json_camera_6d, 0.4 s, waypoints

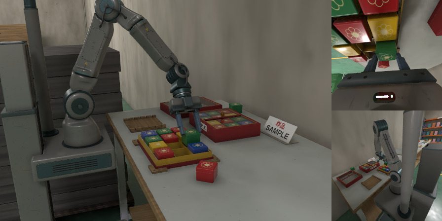R 89 71 1106, 20 93 -30, 95 -11 29, 53. Base. Camera 453, -3 -96 -27
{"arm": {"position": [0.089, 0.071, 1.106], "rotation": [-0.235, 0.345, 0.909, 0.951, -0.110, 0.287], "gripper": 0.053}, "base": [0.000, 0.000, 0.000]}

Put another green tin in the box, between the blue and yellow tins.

{"arm": {"position": [0.090, 0.098, 1.114], "rotation": [-0.234, 0.345, 0.909, 0.951, -0.111, 0.287], "gripper": 0.047}, "base": [0.000, 0.000, 0.000]}
